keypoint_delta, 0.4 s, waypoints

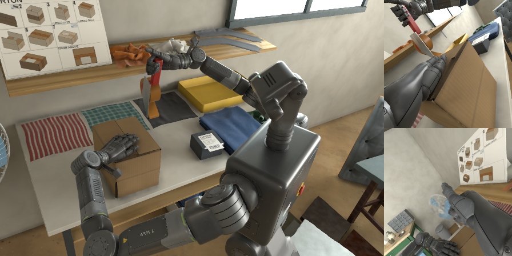R -95 573 1106, -39 20 -90, -92 -20 35, 0, tips 67 94 80, 22 44 74, 5 41 71, -11 42 73, -30 56 83. L -172 865 910, 20 89 41, -38 46 -81, 28, tips 50 -105 74, 27 -143 97, 4 -153 102, -18 -145 97, -40 -123 85. Base. Camera 1805, 6 60 80, 99 -10 0

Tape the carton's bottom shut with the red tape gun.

R450509510500502500500502500t498502500i500500497m500502496r500501496l500500500 L501501502499499499495505492t499500501i500500499m500501502r500502503l500501501 B500500500
